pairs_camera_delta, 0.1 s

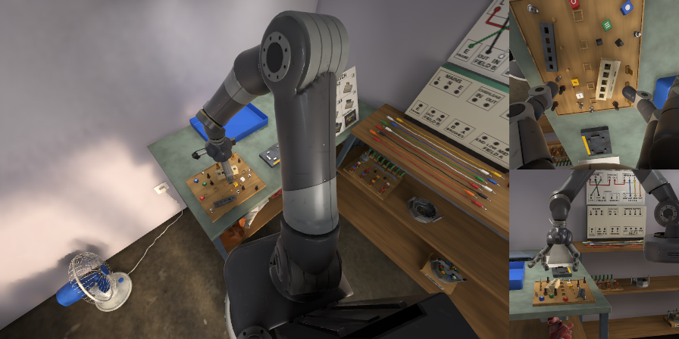R -134 -10 870, -1 55 83, -45 -75 49, 102, tips 0 -69 176, 30 121 160, 0 56 178, -30 121 160. Camera 830, 0 -57 -82

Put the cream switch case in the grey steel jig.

position x=+2 y=-5 z=+24 rotation rx=+0.6 ry=+1.5 rz=+2.6 grip=-18 thumb thumb_x=+0 thumb_y=+9 thumb_z=+0 index index_x=+0 index_y=+4 index_z=-4 middle middle_x=+0 middle_y=-12 middle_z=-4 ring ring_x=+0 ring_y=+4 ring_z=-4
